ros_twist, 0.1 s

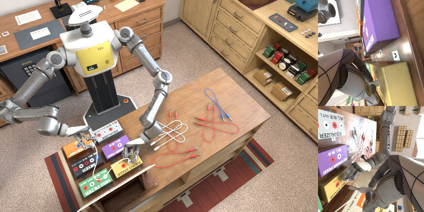R 669 -229 234, 78 23 -59, -28 96 0, 2, tips 17 37 122, 19 62 124, 7 48 69, -11 46 61. L 773 -90 66, 67 -55 -50, 62 78 -3, 0, tips 18 -40 123, 19 -62 123, 7 -48 68, -11 -46 60. Base. Camera 1224 -172 1288, -48 28 -83, 48 88 2

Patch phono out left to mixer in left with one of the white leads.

right_twist: {linear: {x: 0.000, y: 0.000, z: 0.000}, angular: {x: 0.00, y: 0.00, z: 0.00}}
right_gripper: {position: 0.000}
right_thumb: {thumb_x: 0.000, thumb_y: 0.000, thumb_z: 0.000}
right_index: {index_x: 0.000, index_y: 0.000, index_z: 0.000}
right_middle: {middle_x: 0.000, middle_y: 0.000, middle_z: 0.000}
right_ring: {ring_x: 0.000, ring_y: 0.000, ring_z: 0.000}
left_twist: {linear: {x: 0.009, y: -0.001, z: 0.036}, angular: {x: -0.03, y: -0.04, z: 0.00}}
left_gripper: {position: 0.000}
left_thumb: {thumb_x: 0.000, thumb_y: 0.000, thumb_z: 0.000}
left_index: {index_x: 0.000, index_y: 0.000, index_z: 0.000}
left_middle: {middle_x: 0.000, middle_y: 0.000, middle_z: 0.000}
left_ring: {ring_x: 0.000, ring_y: 0.000, ring_z: 0.000}
cmd_vel: {linear: {x: 0.000, y: 0.000}, angular: {z: 0.00}}
